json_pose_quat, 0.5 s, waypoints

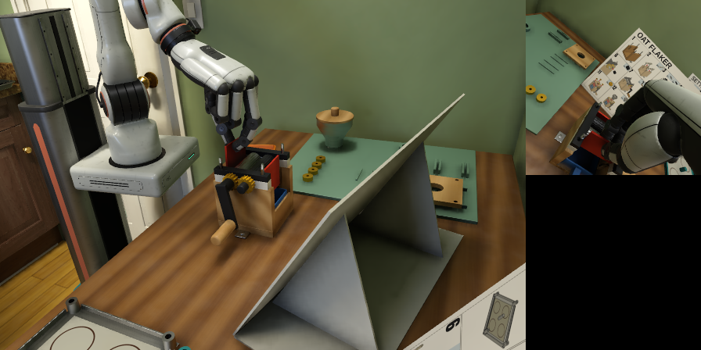R 501 -297 171, 4 -5 -100, 99 -15 5, 0, tips 21 56 177, 34 76 179, 9 76 178, -15 61 79, -31 59 72. Base. Camera 763 -972 463, -26 85 -46, 96 27 -6
{"arm": {"position": [0.501, -0.297, 0.171], "rotation": [0.035, 0.758, 0.652, -0.001], "gripper": 0.000, "thumb": [0.021, 0.056, 0.177], "index": [0.034, 0.076, 0.179], "middle": [0.009, 0.076, 0.178], "ring": [-0.015, 0.061, 0.079], "little": [-0.031, 0.059, 0.072]}, "base": [0.000, 0.000, 0.000]}

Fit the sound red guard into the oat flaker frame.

{"arm": {"position": [0.501, -0.300, 0.168], "rotation": [0.020, 0.758, 0.652, 0.016], "thumb": [0.023, 0.069, 0.172], "index": [0.032, 0.069, 0.176], "middle": [0.008, 0.069, 0.175]}, "base": [0.000, 0.000, 0.001]}
